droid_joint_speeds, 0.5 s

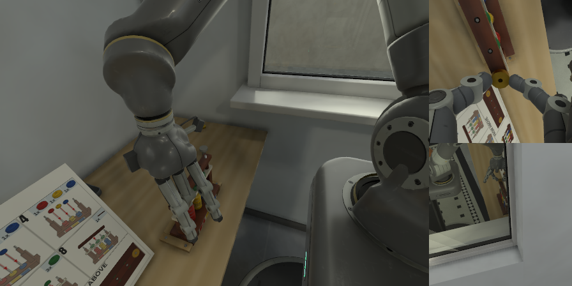R joints 64 39 79 135 -69 58 -123, 425 24 174, 0 0 -100, -94 35 0, 22, tips 0 -24 175, 30 101 174, 0 21 177, -30 94 176. Torso joints 721. Base. Camera 216 230 511, 36 -72 -59, -91 -42 -5

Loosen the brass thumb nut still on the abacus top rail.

[-0.10, -0.20, -0.16, -0.01, 0.26, -0.17, 1.50, 0.79, 0.000, -0.014, 0.002, 0.000, 0.000, 0.000, 0.000, 0.012, 0.002, 0.000, 0.000, 0.000, 0.000, 0.000, 0.000, 0.000]
